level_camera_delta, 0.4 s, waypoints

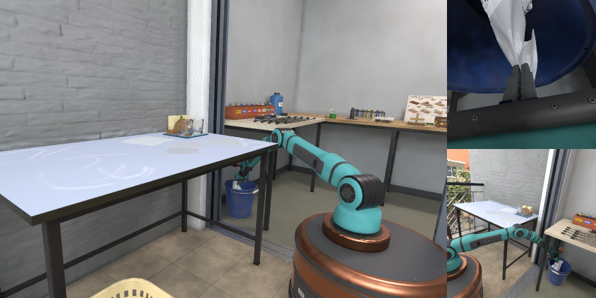R 154 735 2141, -21 82 53, -93 0 -37, 2. Base. Camera 1015, 1 20 98, 100 -4 0

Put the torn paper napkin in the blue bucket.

R497513508500500500569 B500500500
